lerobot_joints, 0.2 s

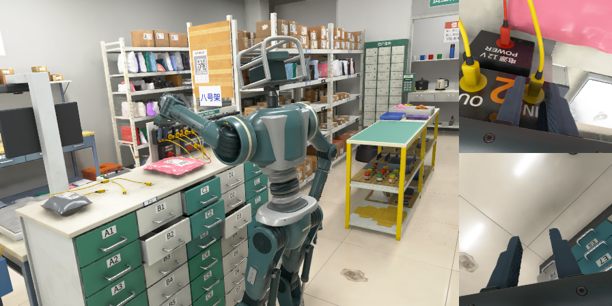R joints 2 57 -85 80 -164 25 -81, 93 -379 584, -1 -1 -100, 44 90 -1, 34. L joints 113 8 -115 47 105 -75 46, 670 106 1194, 37 6 -93, -15 99 1, 26. Torso joints 486. Base. Camera -808 1063 1515, 70 -68 -24, -71 -71 -6
{"right_j1.pos": 2.3, "right_j2.pos": 56.5, "right_j3.pos": -85.3, "right_j4.pos": 79.7, "right_j5.pos": -163.8, "right_j6.pos": 24.7, "right_j7.pos": -81.1, "right_grip.pos": 31, "left_j1.pos": 112.9, "left_j2.pos": 7.5, "left_j3.pos": -114.5, "left_j4.pos": 47.5, "left_j5.pos": 105.1, "left_j6.pos": -75.4, "left_j7.pos": 45.5, "left_grip.pos": 23, "t1.pos": 485.5, "forward.pos": 0.0, "left.pos": 0.0, "turn_left.pos": 0.0}

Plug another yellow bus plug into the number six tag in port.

{"right_j1.pos": 2.2, "right_j2.pos": 56.5, "right_j3.pos": -85.2, "right_j4.pos": 79.8, "right_j5.pos": -163.9, "right_j6.pos": 24.7, "right_j7.pos": -81.1, "right_grip.pos": 31, "left_j1.pos": 113.0, "left_j2.pos": 7.6, "left_j3.pos": -114.6, "left_j4.pos": 47.6, "left_j5.pos": 105.1, "left_j6.pos": -75.3, "left_j7.pos": 45.6, "left_grip.pos": 23, "t1.pos": 485.6, "forward.pos": 0.1, "left.pos": 0.0, "turn_left.pos": 0.0}
